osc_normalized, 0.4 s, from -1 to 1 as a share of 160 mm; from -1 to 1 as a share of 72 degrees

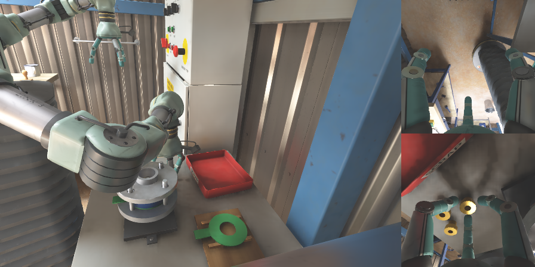R 475 -254 27, 0 0 -100, -97 -23 0, 42, tips 0 -29 146, 25 15 146, -25 14 146. L 439 221 329, 0 0 -100, 21 -98 0, 142, tips 0 82 147, 71 -41 147, -71 -41 147. Base. Camera 235 -782 462, 51 74 -43, 84 -54 5

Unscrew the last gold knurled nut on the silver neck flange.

[-0.003, -0.002, 0.178, 0.000, 0.000, 0.000, 0.41, 0.000, 0.000, 0.000, 0.000, 0.000, 0.000, 0.000, 0.000, 0.000, 0.000, 0.000, 0.000, 0.000, 0.000, 0.000, -1.00, 0.000, 0.000, 0.000, 0.000, 0.000, 0.000, 0.000, 0.000, 0.000, 0.000, 0.000, 0.000]
